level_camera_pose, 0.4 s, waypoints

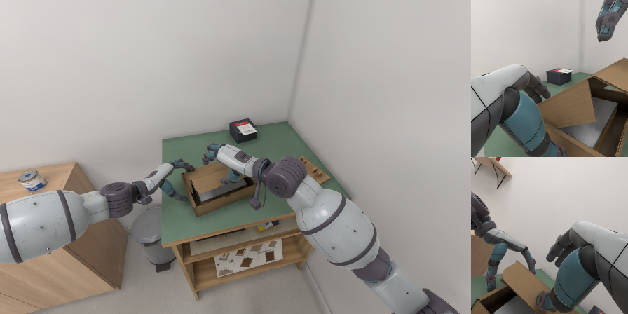R -63 482 474, -47 79 39, -62 -61 49, 62, tips 21 17 153, 30 99 155, 6 99 154. L -191 607 524, 59 76 27, -10 41 -91, 99, tips 21 2 153, 30 -118 154, 6 -118 154. Base. Head -3 42. Camera 1547, 0 67 74, 100 0 0
R484621368453579539438439549062t500500500i500500500m500500500 L452652381559576527490541409099t500500500i500500500m500500500 B500500500 E500500

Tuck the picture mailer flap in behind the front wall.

R484623366453580538438440550062 L452652381559576526490540409097i500500501m500503501
